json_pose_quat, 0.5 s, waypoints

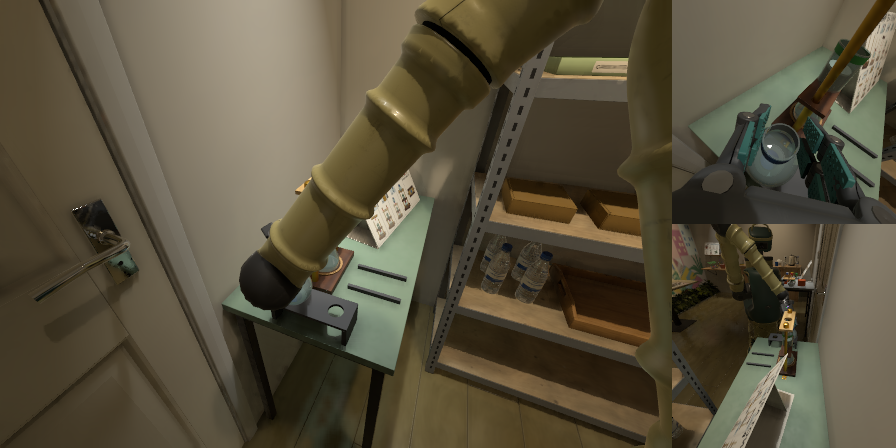R 606 72 869, 81 1 -58, 1 -100 1, 45. Head -3 33. Camera 139 -5 1273, 84 -4 -54, -5 -100 0
{"arm": {"position": [0.606, 0.072, 0.869], "rotation": [0.000, -0.890, -0.007, -0.456], "gripper": 0.045}, "head": [-0.052, 0.576]}

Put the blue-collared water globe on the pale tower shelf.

{"arm": {"position": [0.606, 0.072, 0.898], "gripper": 0.036}}
